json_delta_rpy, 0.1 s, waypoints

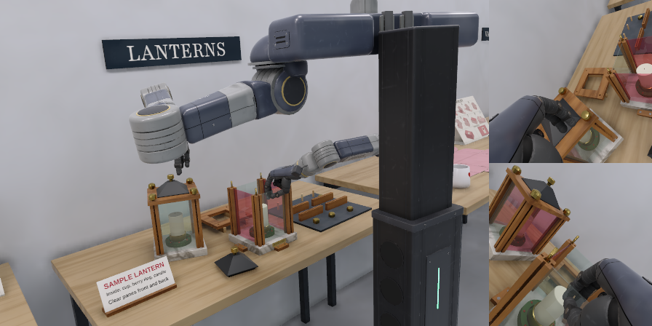R 378 51 170, 33 12 -94, 86 38 35, 0, tips 20 54 113, 20 68 127, 3 63 126, -10 40 66, -22 39 60. L 411 341 325, 0 -1 -100, -85 52 0, 62, tips 15 -8 125, 24 -85 125, 6 -85 126, -10 -40 66, -21 -39 60. Base. Camera -669 716 591, 86 -46 -23, -49 -87 -8

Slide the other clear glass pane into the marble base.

{"right": {"position": {"x": 0.1, "y": 0.4, "z": -0.2}, "rotation": {"roll": 0.1, "pitch": 0.8, "yaw": 0.0}, "grip": 0.08, "thumb": {"thumb_x": -1.5, "thumb_y": -10.6, "thumb_z": 4.0}, "index": {"index_x": -0.1, "index_y": 4.0, "index_z": -0.5}, "middle": {"middle_x": 0.0, "middle_y": 4.5, "middle_z": 0.0}, "ring": {"ring_x": 0.0, "ring_y": 0.1, "ring_z": -1.4}, "little": {"little_x": 0.1, "little_y": -0.5, "little_z": -0.8}}, "left": {"position": {"x": 0.1, "y": 0.0, "z": -0.4}, "rotation": {"roll": 0.1, "pitch": -0.2, "yaw": -0.7}, "thumb": {"thumb_x": 0.1, "thumb_y": 0.5, "thumb_z": 0.0}, "index": {"index_x": 0.0, "index_y": -0.2, "index_z": 0.0}, "middle": {"middle_x": 0.9, "middle_y": 0.0, "middle_z": 0.0}, "ring": {"ring_x": -0.1, "ring_y": 0.1, "ring_z": -0.2}, "little": {"little_x": -0.4, "little_y": 0.0, "little_z": -0.7}}, "base": {"forward": 0.2, "left": -0.3, "turn_left": 0.0}}
